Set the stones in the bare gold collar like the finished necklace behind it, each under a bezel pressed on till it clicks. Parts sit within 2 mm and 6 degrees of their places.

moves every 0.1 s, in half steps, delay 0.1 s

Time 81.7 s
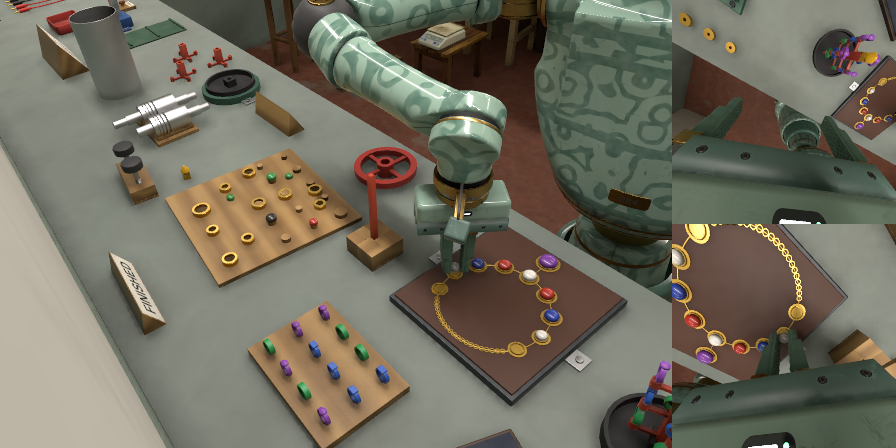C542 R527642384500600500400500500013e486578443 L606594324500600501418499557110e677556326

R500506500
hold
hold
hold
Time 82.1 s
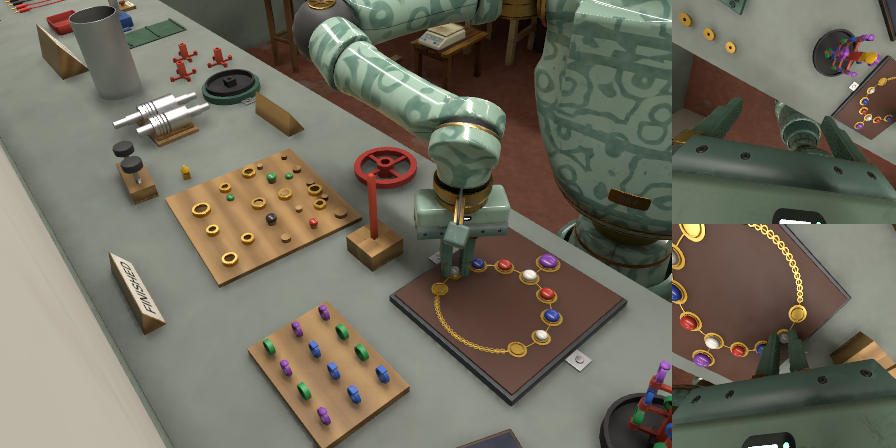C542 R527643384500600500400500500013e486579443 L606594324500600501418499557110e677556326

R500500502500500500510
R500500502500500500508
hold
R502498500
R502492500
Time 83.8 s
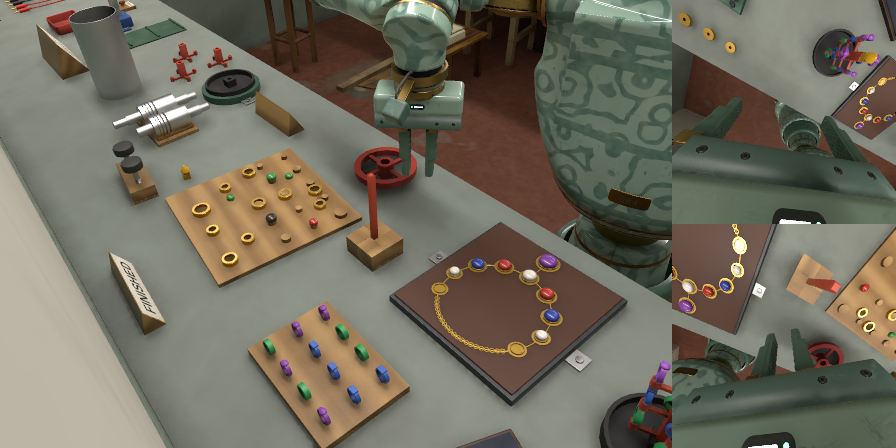C542 R515620414500600499402500521021e483567479 L606594324500600501418499557110e677556326

R428502584502516500500
R421506577502516500500
R413510571502516500500
R406516562502514502500
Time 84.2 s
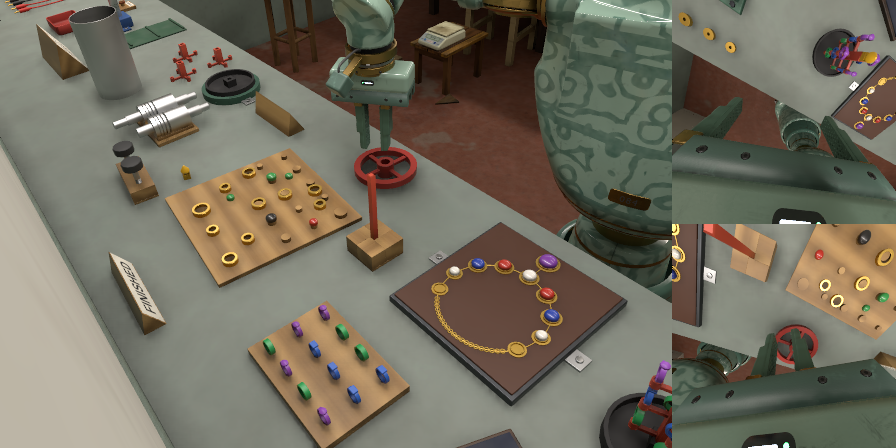C542 R500621431501600499405501533021e490573503 L606594324500600501418499557110e677556326

R403522553502516502500
R402530545502516500500
R405538541502516500500
R413546536502516502500
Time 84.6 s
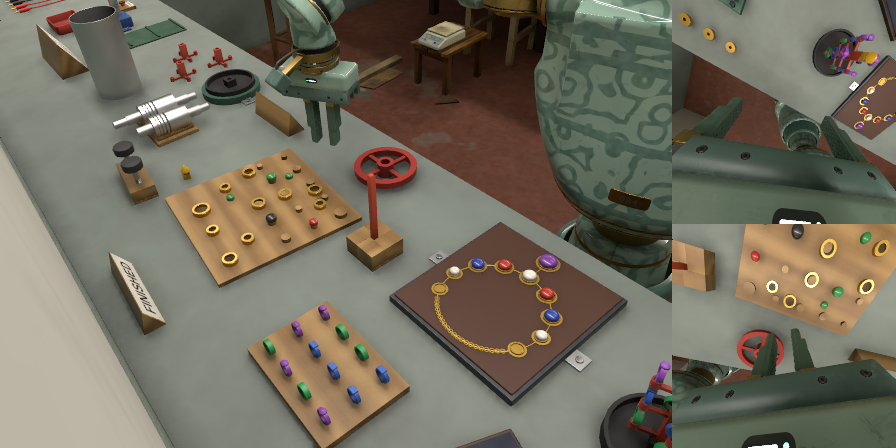C542 R481625442501600500410501543021e495576513 L606594324500600501418499557110e677556326

R428556528500516502500
R450556518500514502500
R473548511500512502500
R489534505502508502500
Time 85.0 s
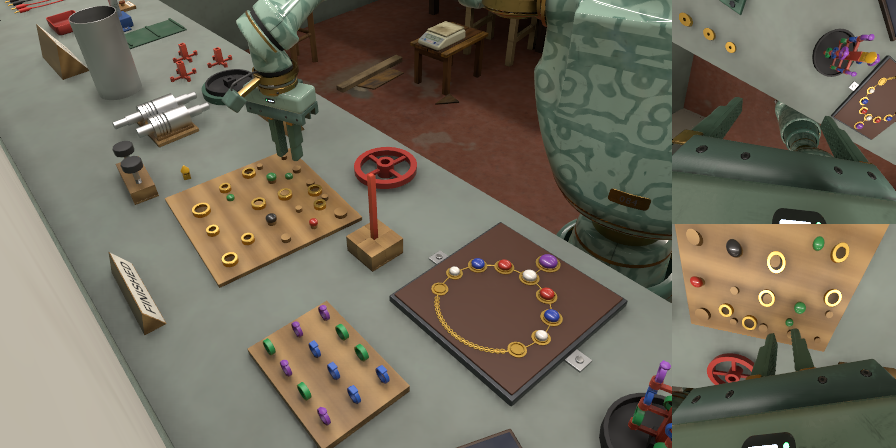C542 R466636448501600500415501553021e496577513 L606594324500600501418499557110e677556326

R498520502
R500510500
hold
R500502502
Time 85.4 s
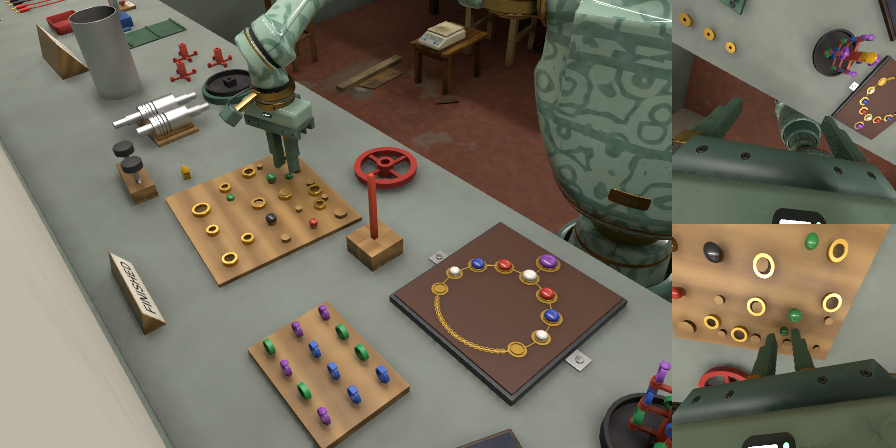C542 R464641448500600500417500556021e495577513 L606594324500600501418499557110e677556326

hold
hold
hold
R502508502
R500516502
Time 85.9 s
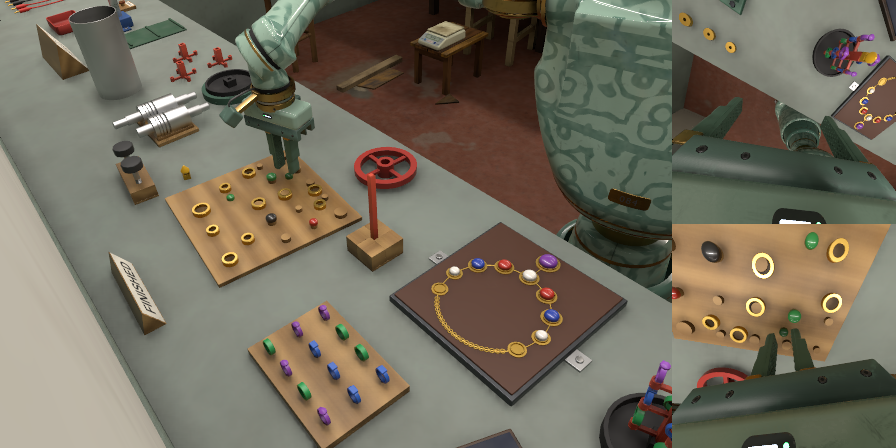C542 R464641448500600500417500556021e495577513 L606594324500600501418499557110e677556326

R500518502
R500514500
R500510500
R502506500
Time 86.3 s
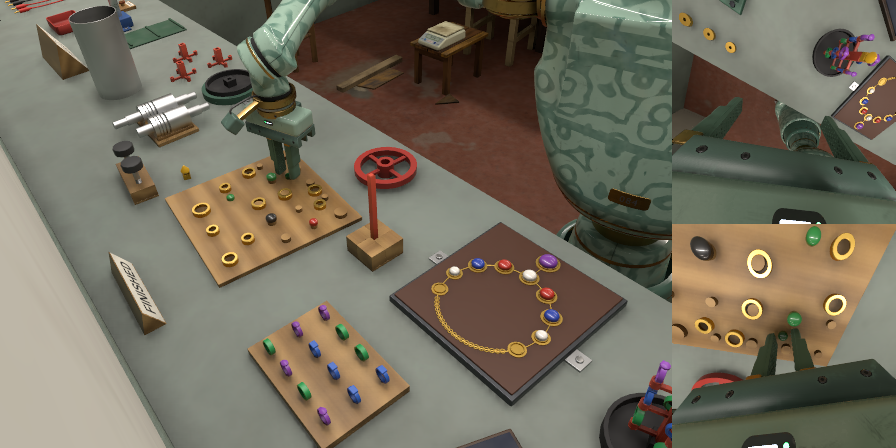C542 R464645449500600501417500556021e495577512 L606594324500600501418499557110e677556326

R502502500
hold
hold
R500498500498500500488
hold
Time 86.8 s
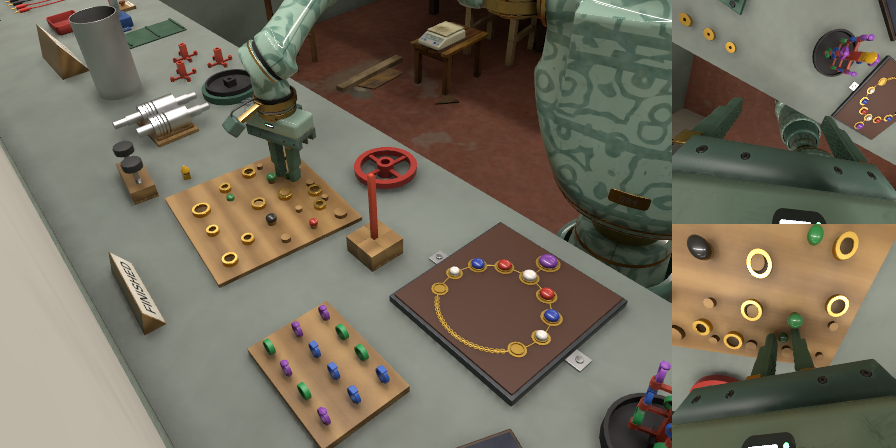C542 R464646449500600500417500556021e495577512 L606594324500600501418499557110e677556326

hold
hold
R502494502500500500495
R502482502500500500504
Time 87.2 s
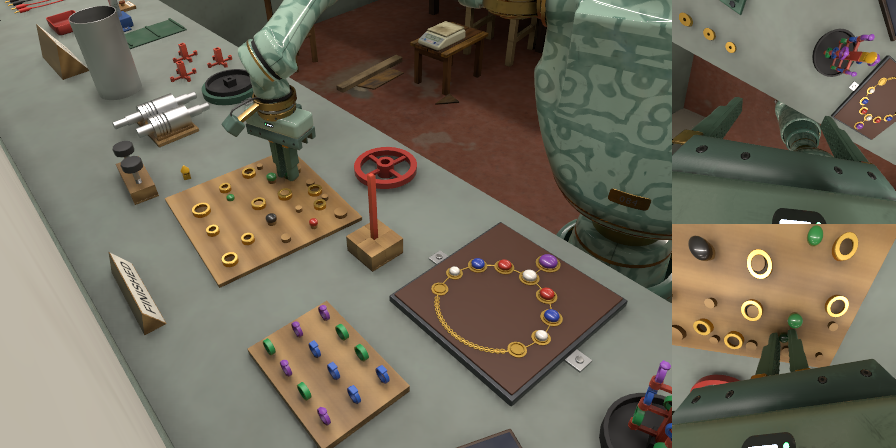C542 R464646448500600500417500556012e495577513 L606594324500600501418499557110e677556326

R508468497
R519454488502496500500
R541448475502492500500
R565448459500490500500
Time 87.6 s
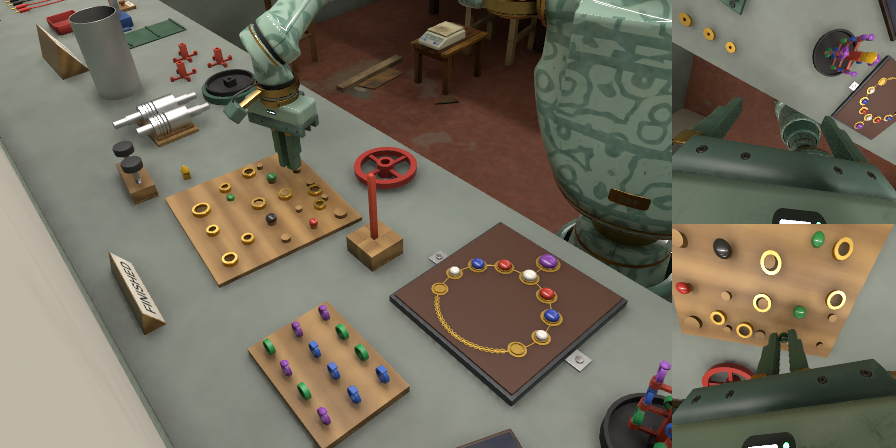C542 R467638447500600500416500554013e496576513 L606594324500600501418499557110e677556326

R580456451500490500500
R587466445500490500500
R587474440500490498500
R588478436500490498500e468486442
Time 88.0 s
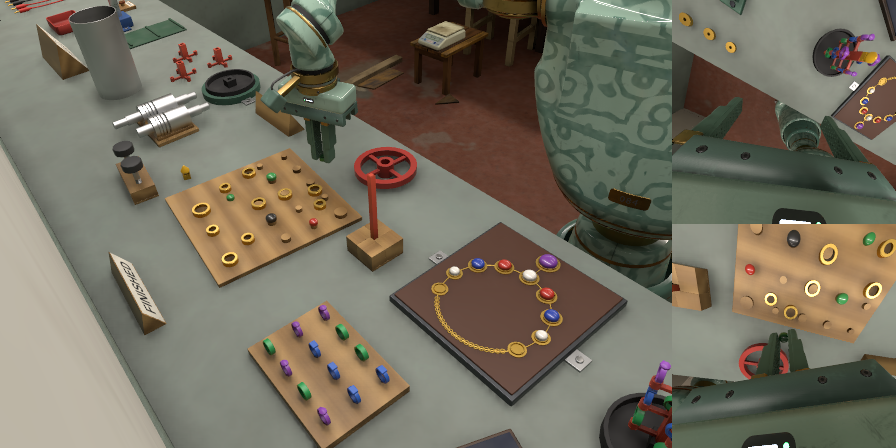C542 R484629436499600500412499548013e493575509 L606594324500600501418499557110e677556326

R588482434500488498500
R586486431498488498500e467472418
R583492427498490498500e470472410
R575492422498490500500
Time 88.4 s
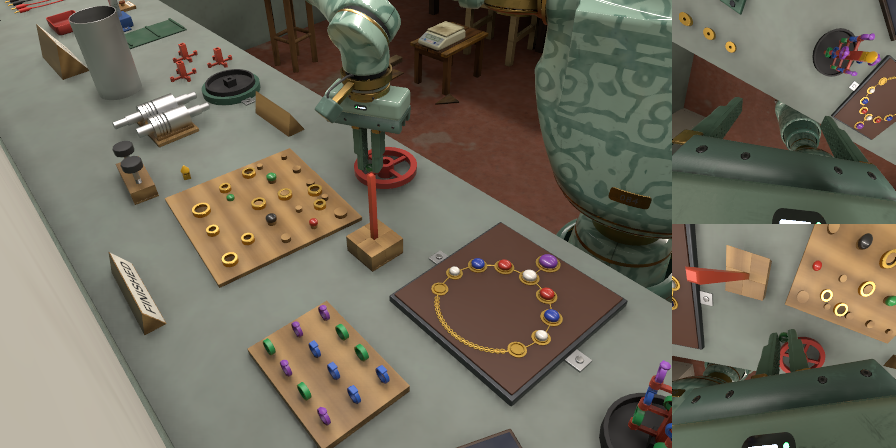C542 R504626420499600500408499540013e485570490 L606595324500600501418499557110e677556326

R576494418500488498500
R572496414500488498500
R567500409498490500500
R559504406498490500500
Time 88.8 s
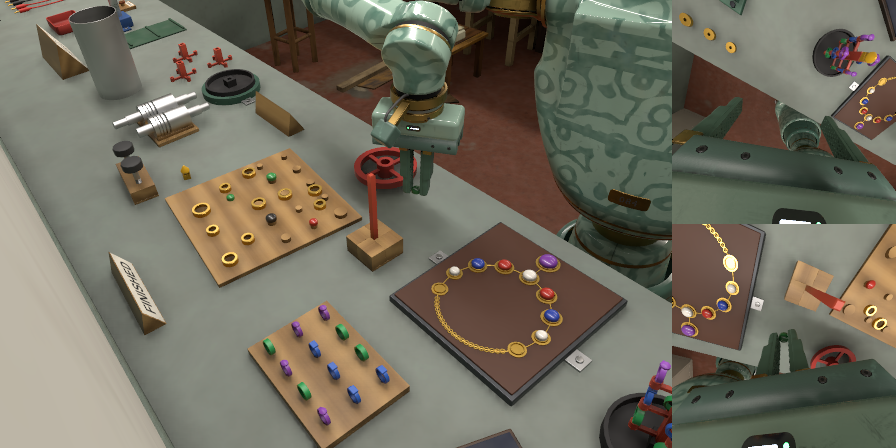C542 R519625402499600501405499532013e483565464 L606594324500600501418499557110e677556326

R555506404498490500500
R552506401498490498500
R546508401498488498500
R542512398498488500500
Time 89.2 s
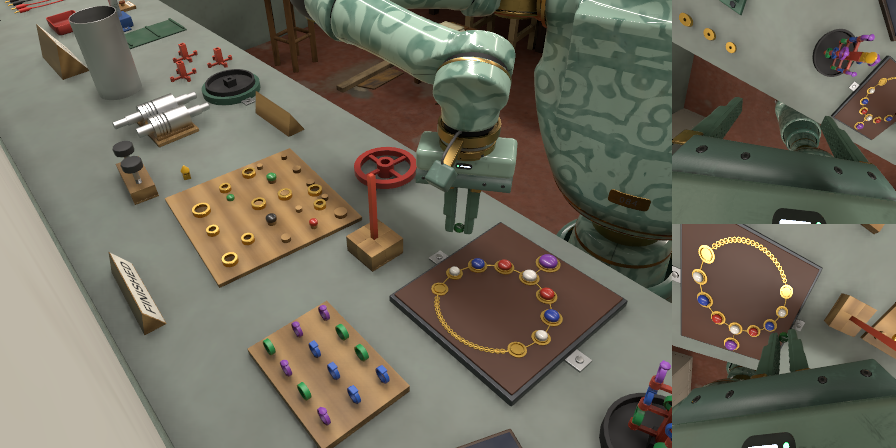C542 R529626385500600501403500526013e486564446 L606594324500600501418499557110e677556326

R540516398496490500500
R536518397496490500500
R531524403498490500500
R526530412498488500500
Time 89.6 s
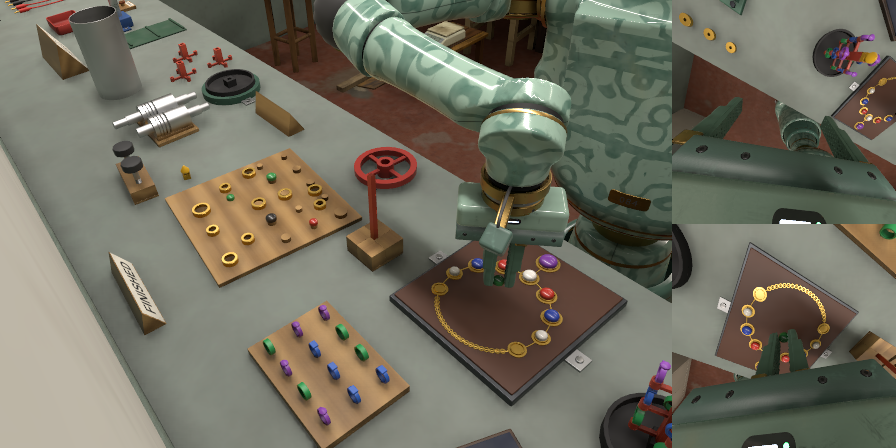C542 R537630363500600501402500518013e496567425 L606594324500600501418499557110e677556326

R520534434498490500500
R510534463498492500500
R504528484
R498520496
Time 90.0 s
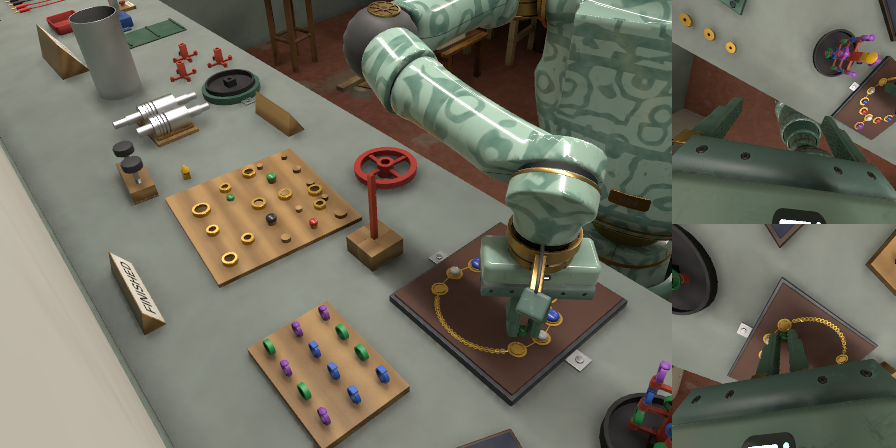C542 R541637352500600501401500511013e505573414 L606594324500600501418499557110e677556326

R498512500
hold
R500502500
R500500500500498500500
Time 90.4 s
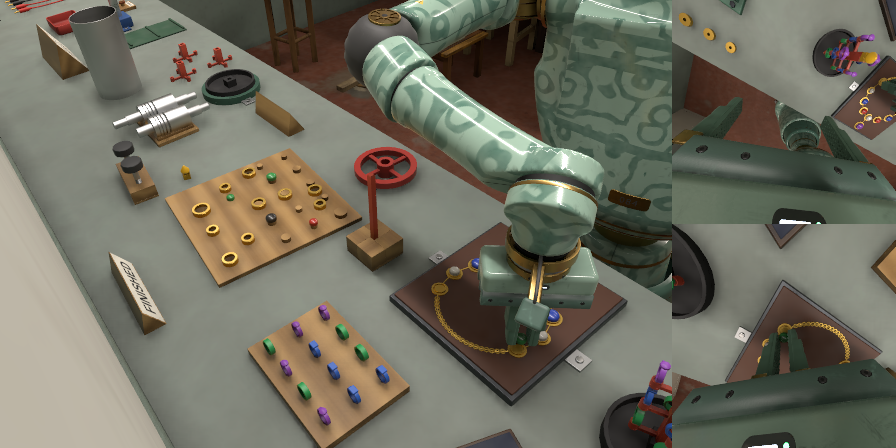C542 R540639351500600500401500511013e505575414 L606594324500600501418499557110e677556326

hold
hold
hold
R500506502
R498514502
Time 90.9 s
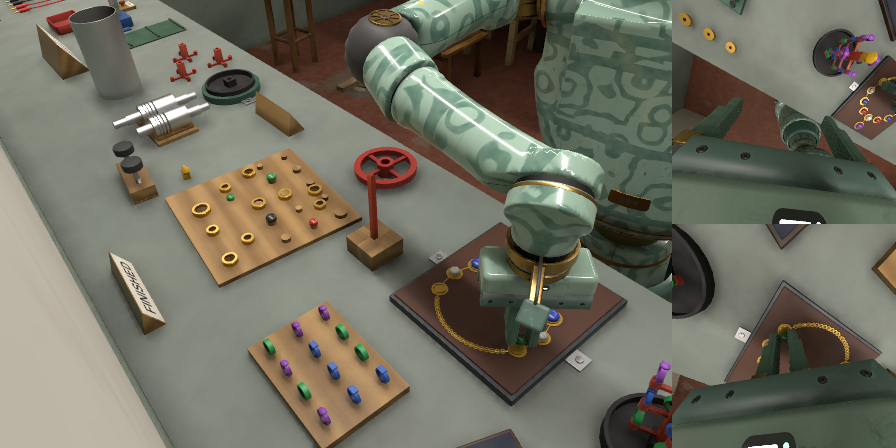C542 R540639351500600500401500510013e505575413 L606594324500600501418499557110e677556326

R498516500
R500514500
R500510500
R500506502
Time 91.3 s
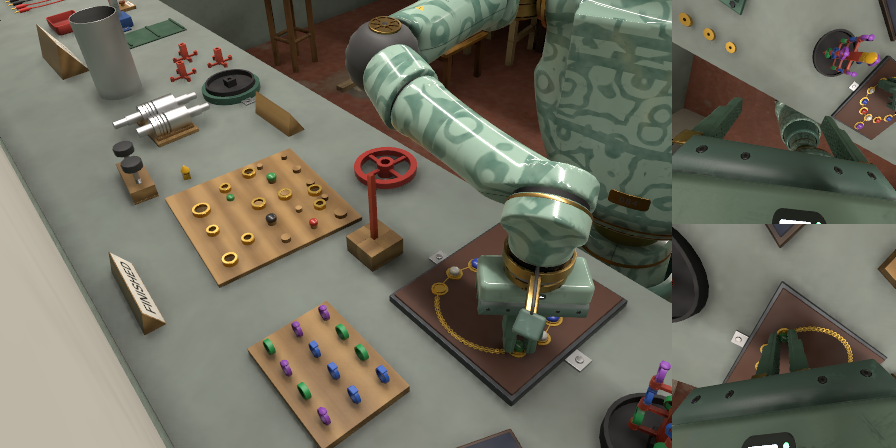C542 R540643351500600500401500511013e505577413 L606594324500600501418499557110e677556326

hold
hold
hold
R502498500500500500510
R502498500500500500508
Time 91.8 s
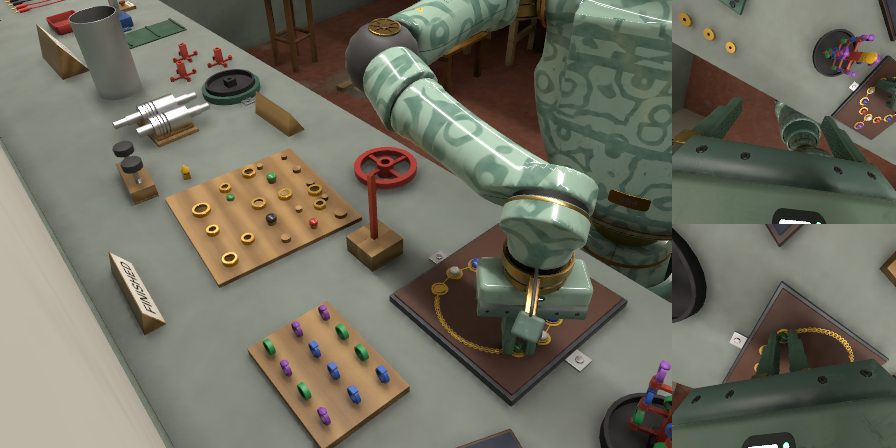C542 R540643351500600500401500510013e505577413 L606594324500600501418499557110e677556326

hold
hold
R500498502
R500488502
R496476504
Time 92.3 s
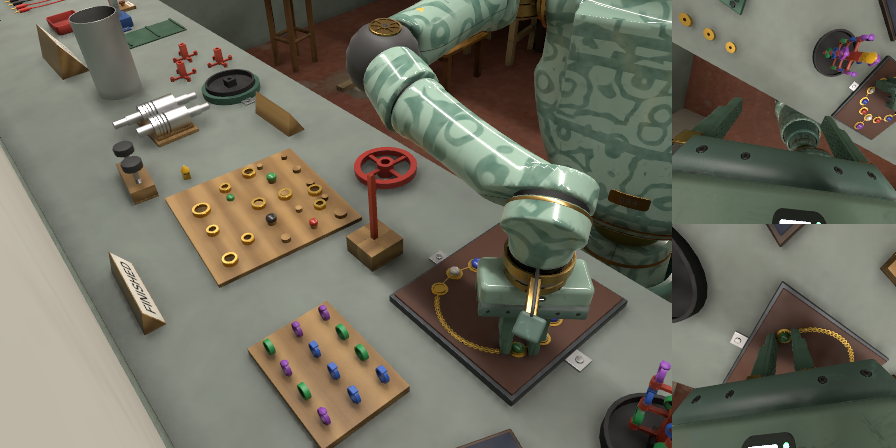C542 R540643351500600500401500510021e505577413 L606594324500600501418499557110e677556326

R477468509
R454468519
R426474530
R407478538
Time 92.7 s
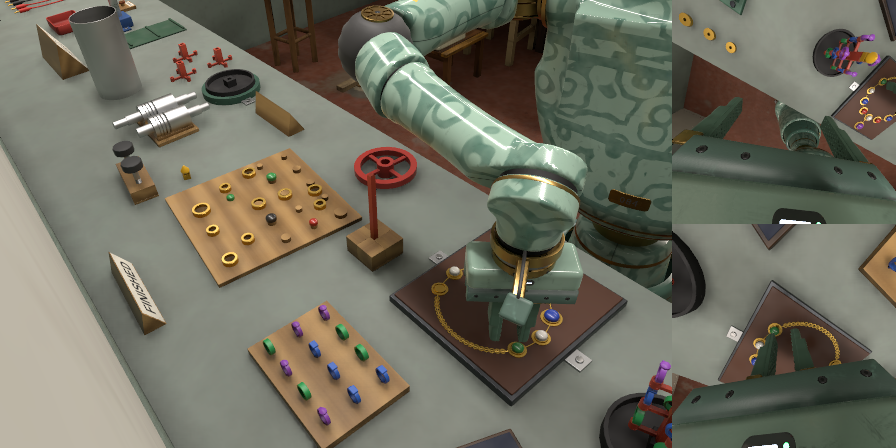C542 R533637354500600500401500510021e499573420 L606594324500600501418499557110e677556326

R401484541
R400486543
R400490547
R402492551
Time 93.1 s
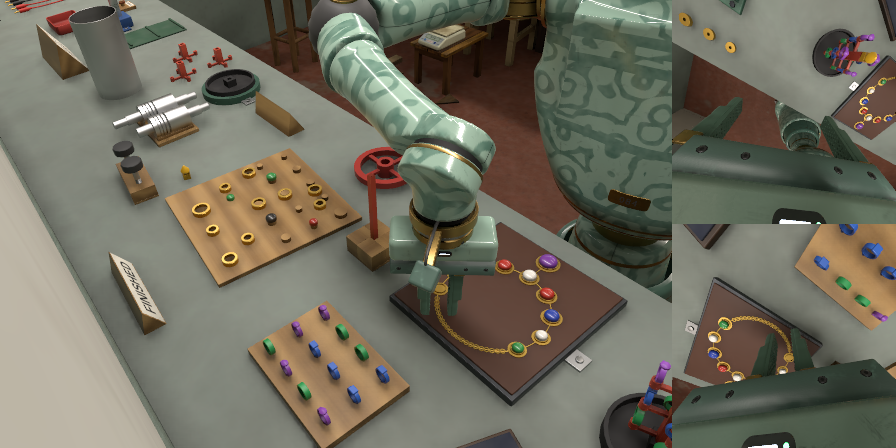C542 R515634361501600500401501510021e492573430 L606594324500600501418499557110e677556326

R403494555500500502500
R405494558
R409496560
R412498564
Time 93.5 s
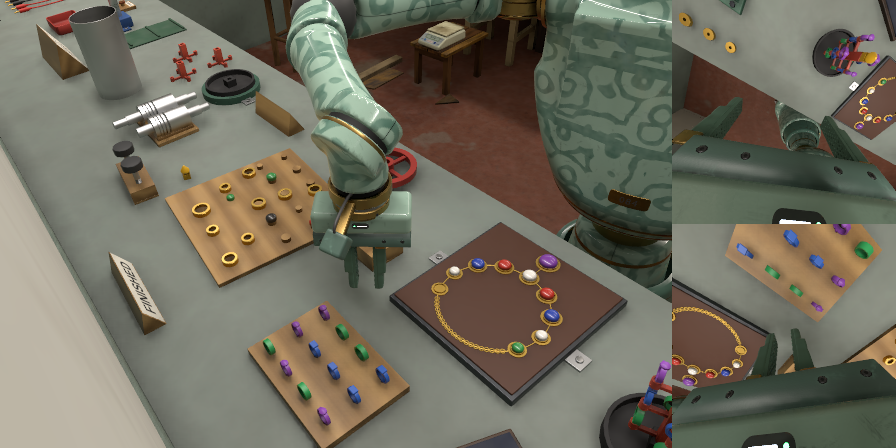C542 R494633372500600500401500510021e486574444 L606594324500600501418499557110e677556326

R413498571
R417498575
R423500578
R426502580
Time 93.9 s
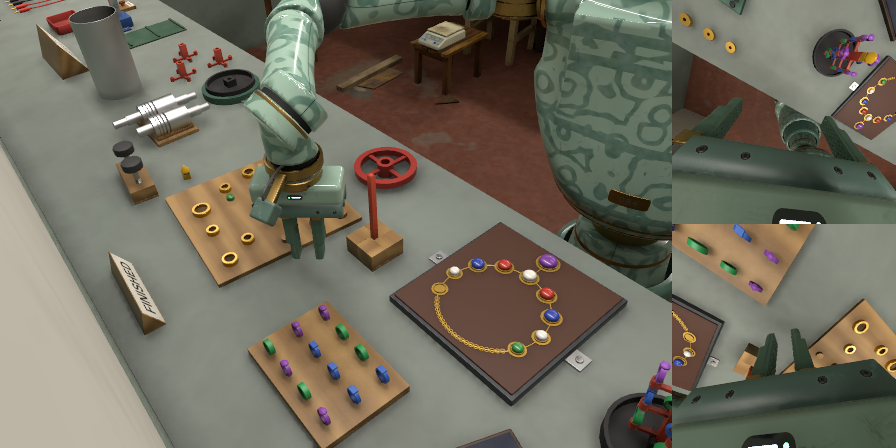C542 R473632389500600500401500510021e482575463 L606594324500600501418499557110e677556326

R430504585
R434504587
R435504589
R439506594
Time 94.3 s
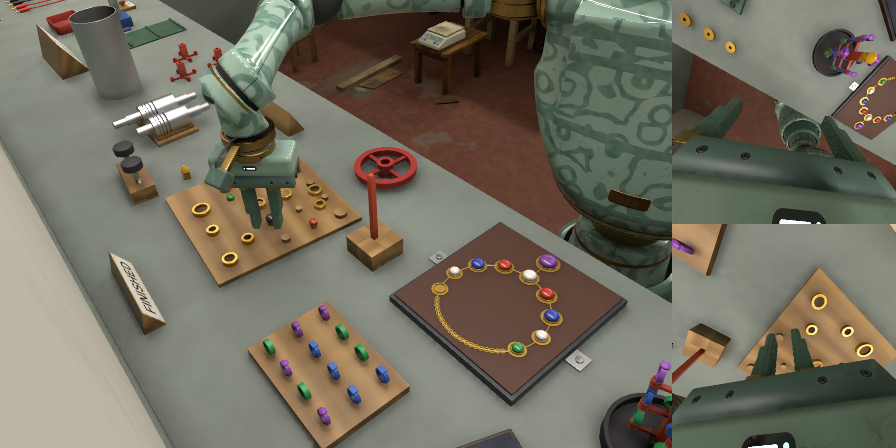C542 R460633404500600500401500510021e482576474 L606594324500600501418499557110e677556326

R441508594
R443510592
R450514587
R457516574
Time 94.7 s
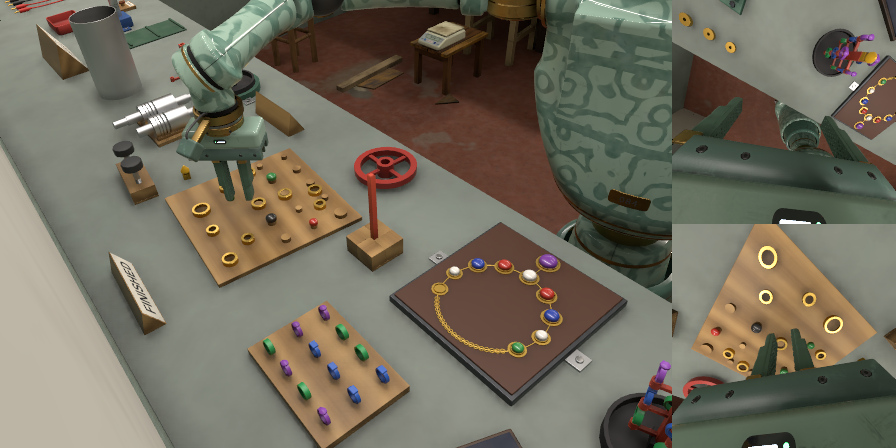C542 R445635427500600500401500510021e485577489 L606594324500600501418499557110e677556326

R472520549
R485522526
R495520511
R500514504
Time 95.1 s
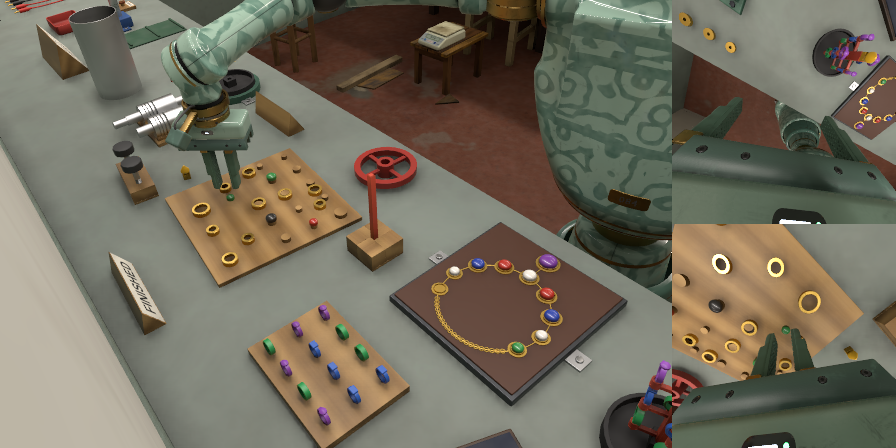C542 R440640436500600500401500510021e485579492 L606594324500600501418499557110e677556326

hold
R502502500
hold
hold
hold
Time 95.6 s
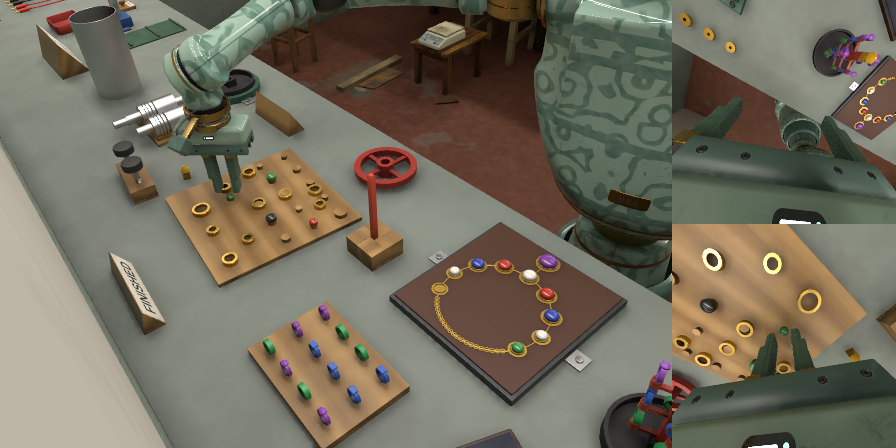C542 R440642436500600500401500510021e485579492 L606594324500600501418499557110e677556326

R500508500
R500516498
R500518498
R500514500
R500510502
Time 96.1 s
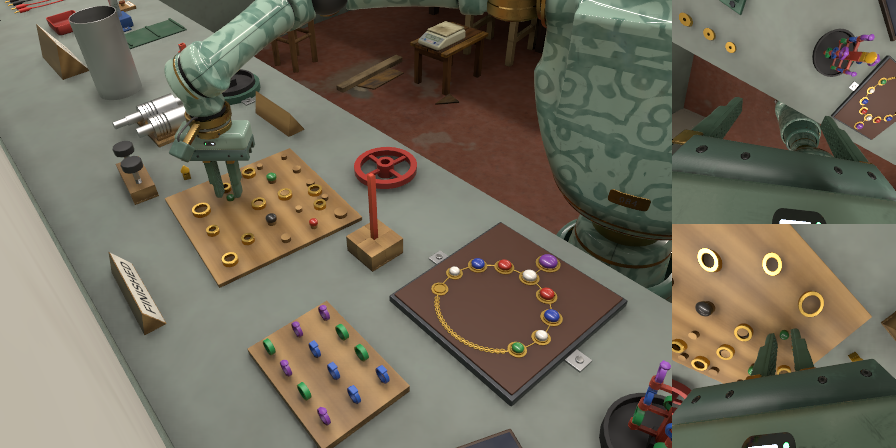C542 R440645436500600500401500510021e485580491 L606594324500600501418499557110e677556326

R500506502
hold
hold
R502498500
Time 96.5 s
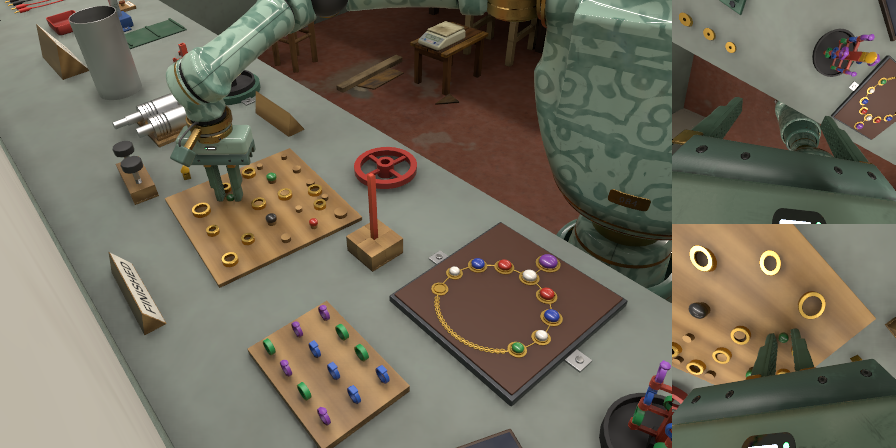C542 R440646436500600500401500510021e485580491 L606594324500600501418499557110e677556326

hold
R500498500500500500489
hold
R500498500500500500495
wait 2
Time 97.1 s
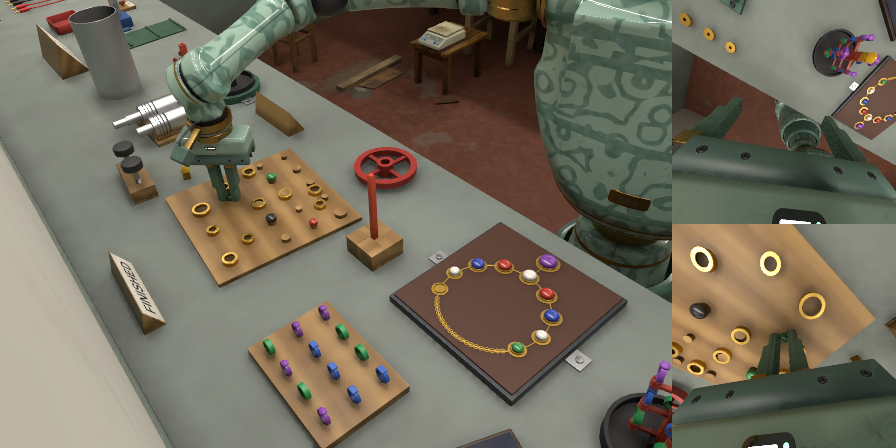C542 R440646436500600500401500510013e485580491 L606594324500600501418499557110e677556326

R502488500
R502474500
R509456493500502500500
R518444482500504500500
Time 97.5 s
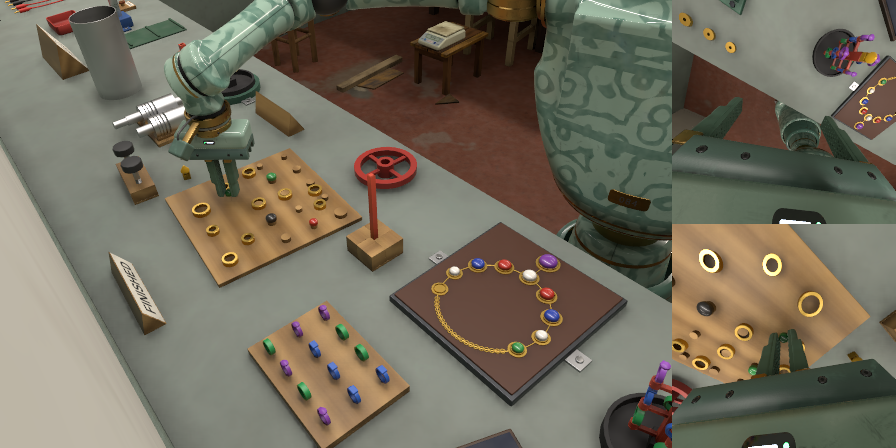C542 R440642435500600500401500511013e485579491 L606594324500600501418499557110e677556326

R535438460500504500500e497478490
R551438441500504498500
R563448429500504498500
R569460425500506500500
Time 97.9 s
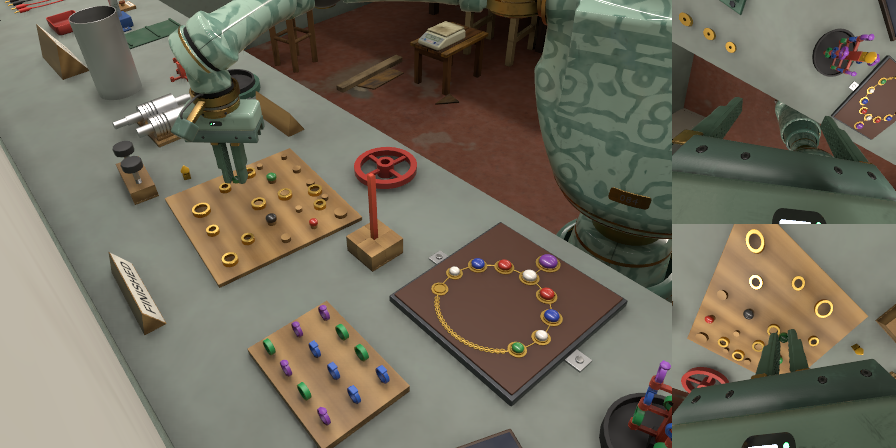C542 R450628424500600500401500514013e484575488 L606594324500600501418499557110e677556326

R571470424500506500500
R575476424500504498500
R581484425500504498500
R583488429500506500500
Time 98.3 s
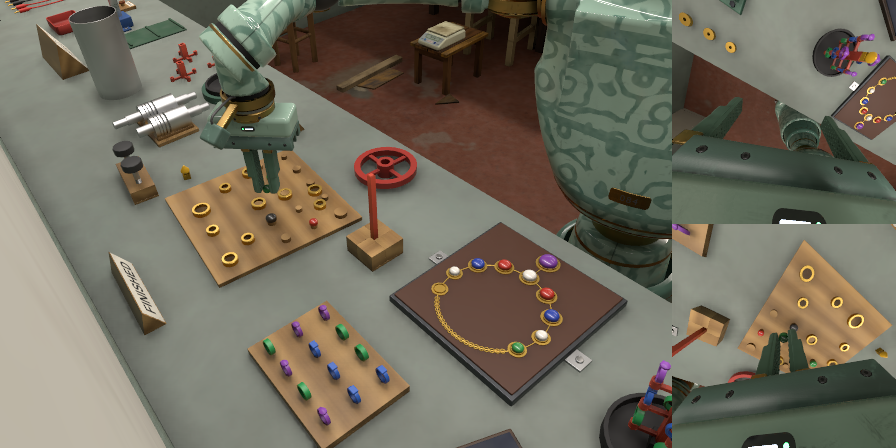C542 R464624410500600500402500517013e483573481 L606594324500600501418499557110e677556326

R586494433498506500500
R590498436498504498500
R591504440500504498500
R593508442500506500500
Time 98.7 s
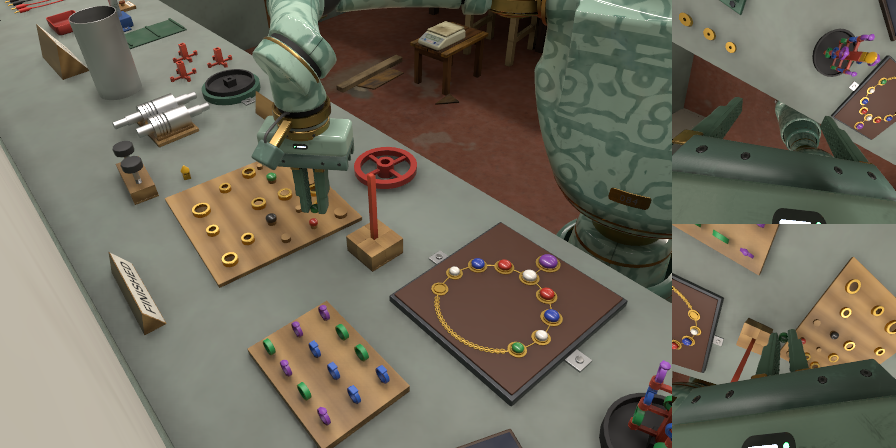C542 R483623395500600500402500521013e482572469 L606594324500600501418499557110e677556326

R595512446
R596516451498504500500
R596522453498506498500
R594530456500506498500
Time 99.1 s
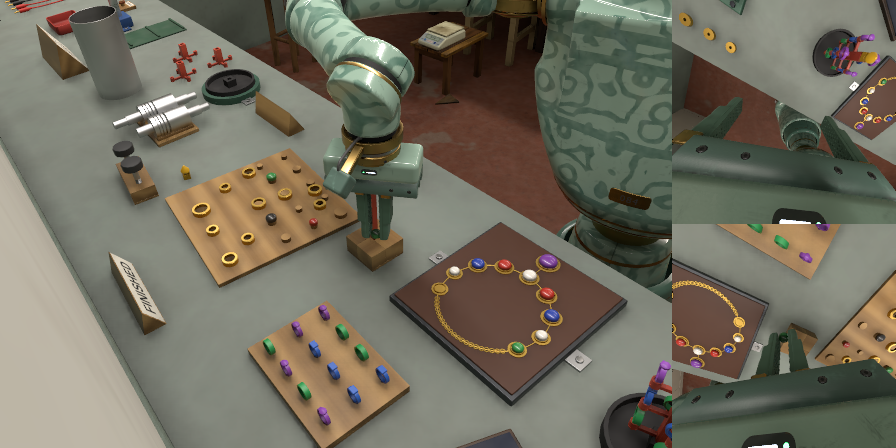C542 R503626384499600500403499525013e483571456 L606594324500600501418499557110e677556326

R583538463500504500500
R568542471498504500500
R540542484498504500500
R517536494
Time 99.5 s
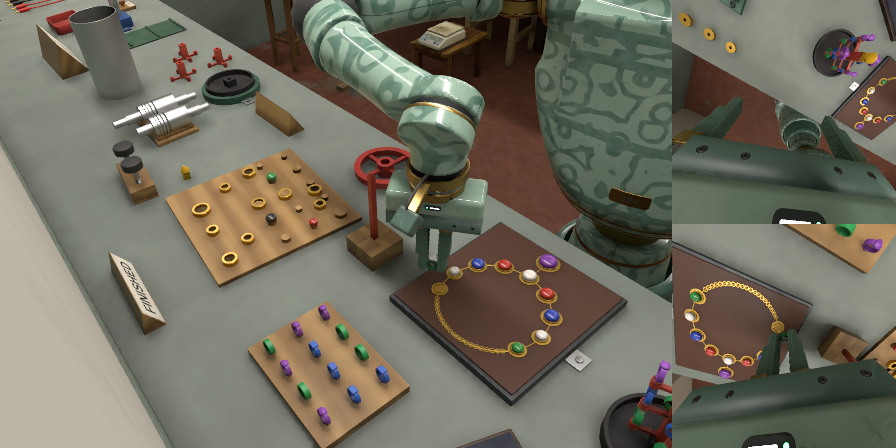C542 R519634377500600500404500529013e487573442 L606594324500600501418499557110e677556326

R504524498
R502514500
R500506502500502500500
R500502502
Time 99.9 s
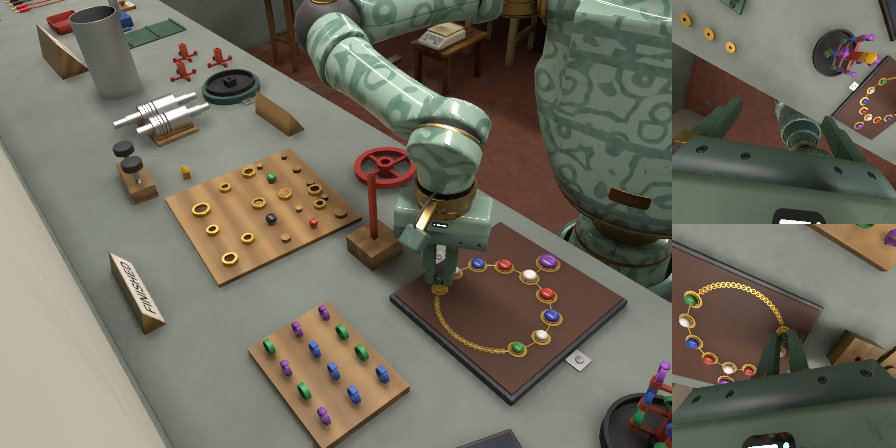C542 R520639376500600500404500529013e488577441 L606594324500600501418499557110e677556326

hold
hold
R504508504
R505516507
R504516504
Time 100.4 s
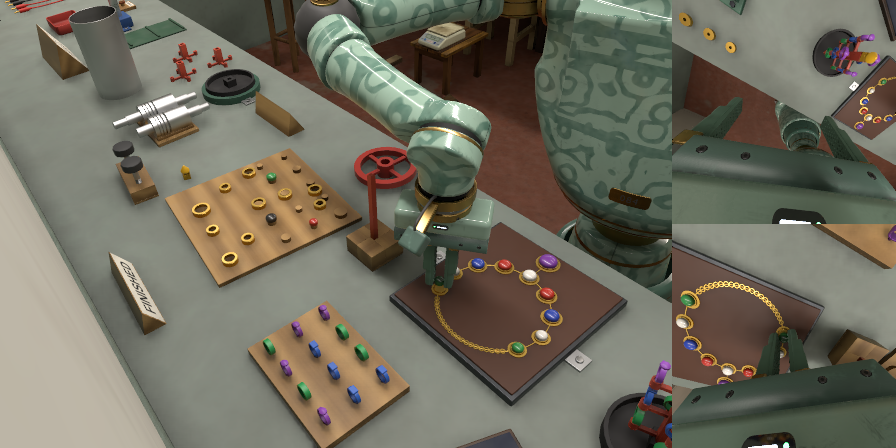C542 R521641377500600500405500530013e487577441 L606594324500600501418499557110e677556326

R500512502
R500510500
R502506500
hold
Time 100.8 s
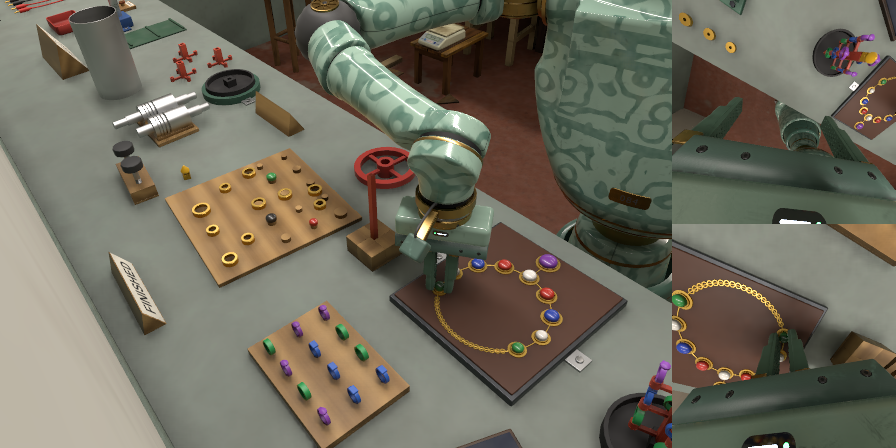C542 R521643377500600500405500530013e488579441 L606594324500600501418499557110e677556326

hold
R500500502
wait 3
R500500500500500500519
hold
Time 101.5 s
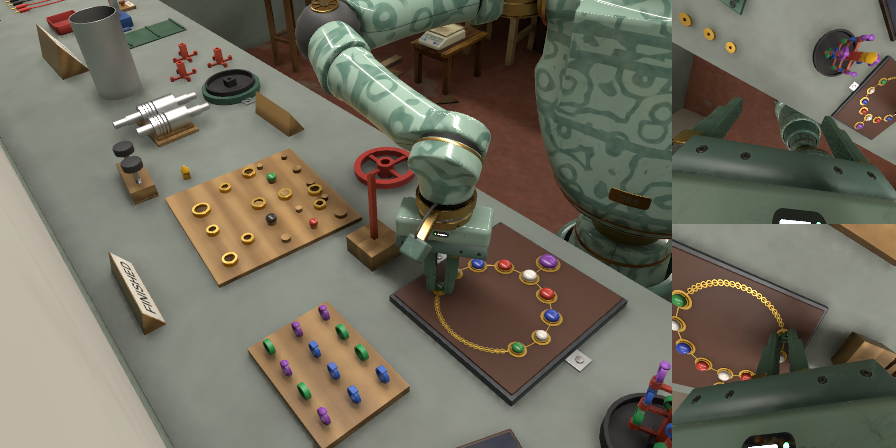C542 R521643377500600500405500530014e488579441 L606594324500600501418499557110e677556326

hold
hold
R502492502
R502482502
R500464504500498500500
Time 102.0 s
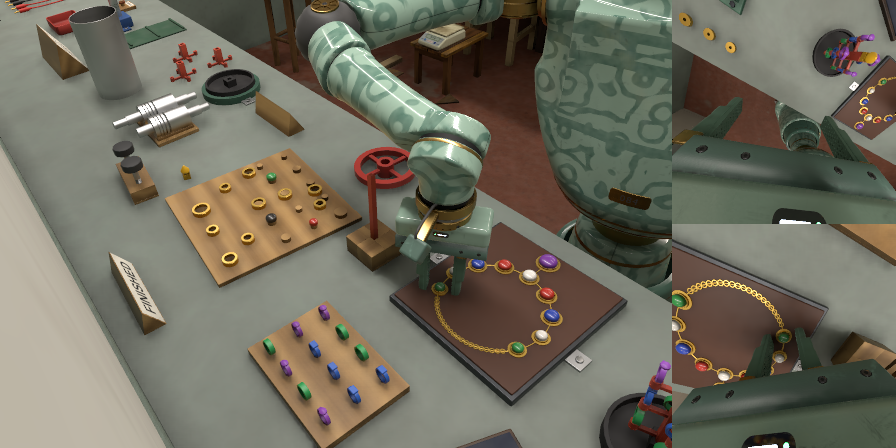C542 R521643377500600500405500530032e488579441 L606594324500600501418499557110e677556326

R499446510500496500500
R499430524500494500500
R499422548500494500500
R494428572500492500500
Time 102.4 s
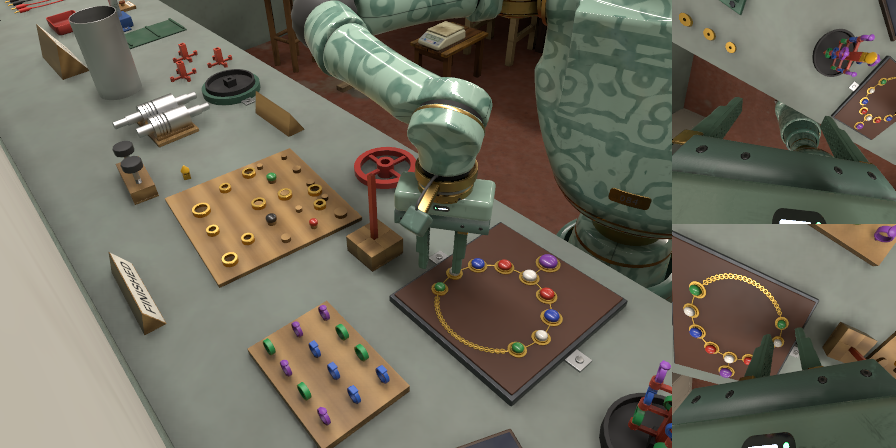C542 R520631381500600500404500527032e486570446 L606595324500600501418499557110e677556326

R490446589500492500500
R483468599502492498500
R476486602502490498500
R466496601502490500500
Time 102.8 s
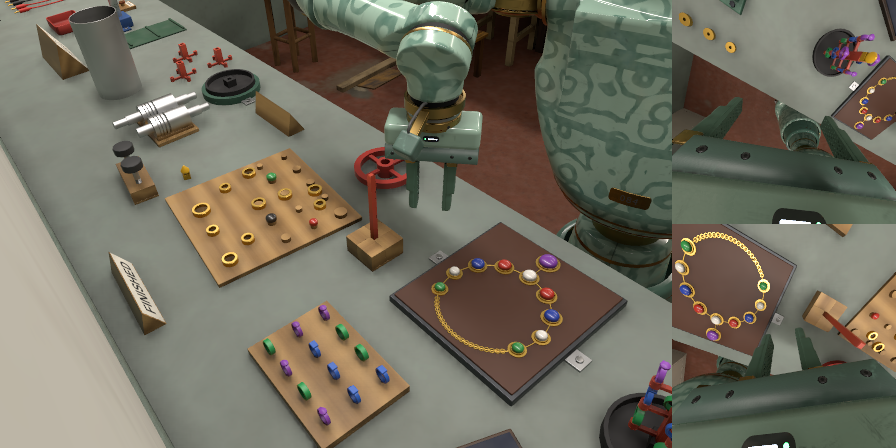C542 R518621397500600499402500522032e483566461 L606594324500600501418499557110e677556326

R456500600502492500500
R443504592502492500500
R430506583502492500500
R421512574502492500500
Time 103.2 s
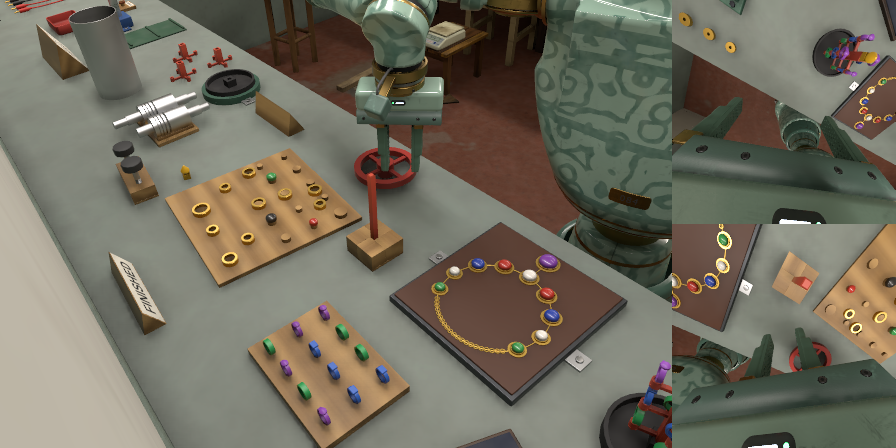C542 R509621417500600499401500515032e484570485 L606594324500600501418499557110e677556326

R414520565502492500500
R411530554502492500500
R408540546502492502500
R417550539502492502500
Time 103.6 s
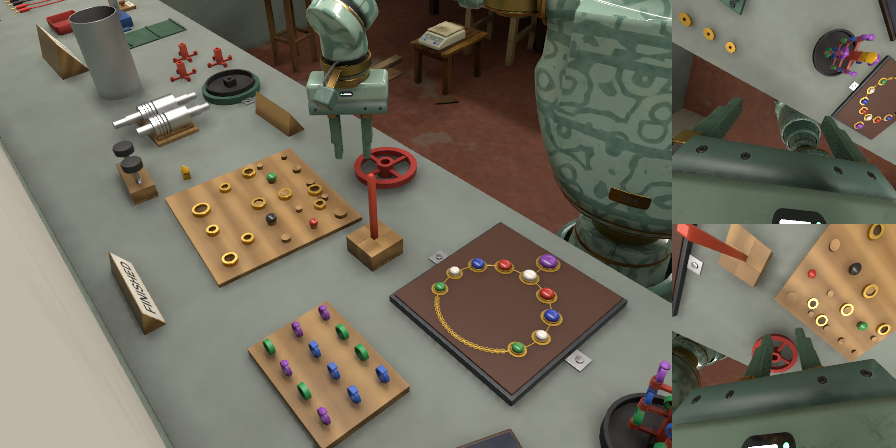C542 R492625430501600499400501509032e490574503 L606594324500600501418499557110e677556326

R432558530502492502500
R453558521500492502500
R475548511500492502500
R491534505
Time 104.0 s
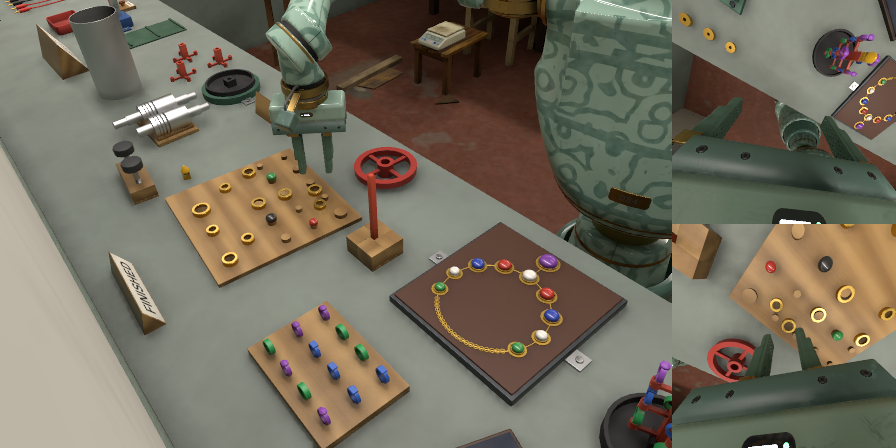C542 R477636436500600500400500503032e492575507 L606594324500600501418499557110e677556326

R500520502
R500510500
R500506500
hold
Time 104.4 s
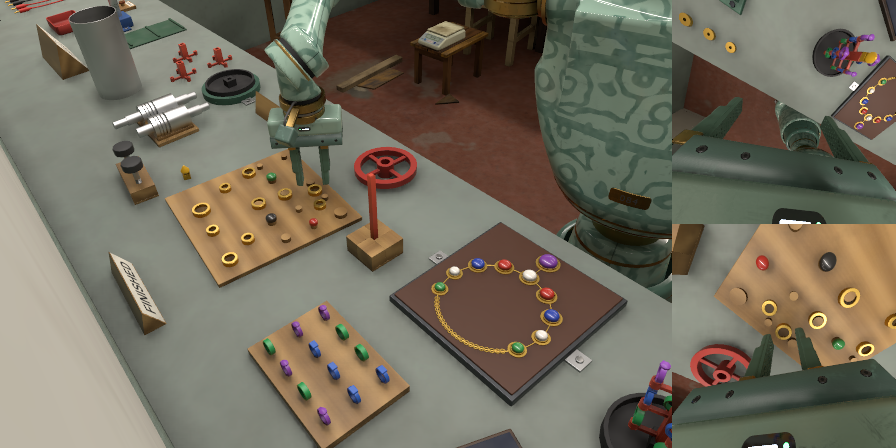C542 R476641437500600500400500501032e492576507 L606594324500600501418499557110e677556326

hold
hold
R502508500
R502516500
R502516500
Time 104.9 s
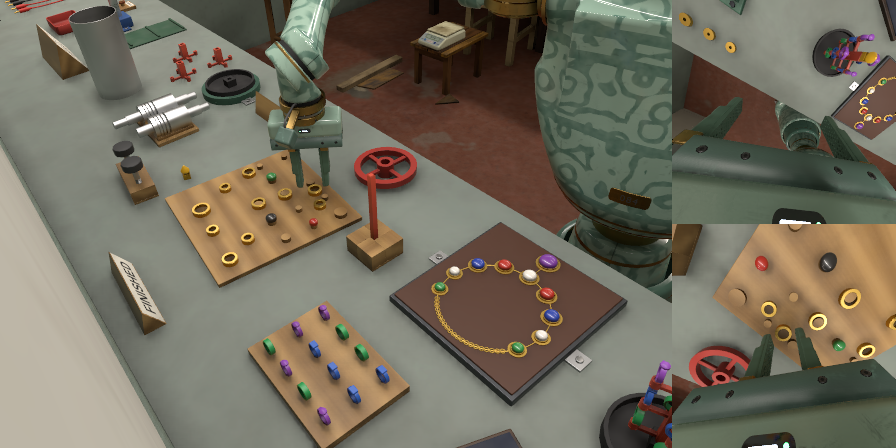C542 R476643437500600500400500501032e492576506 L606594324500600501418499557110e677556326

R500512500
R500510502
R500506500
R500502500
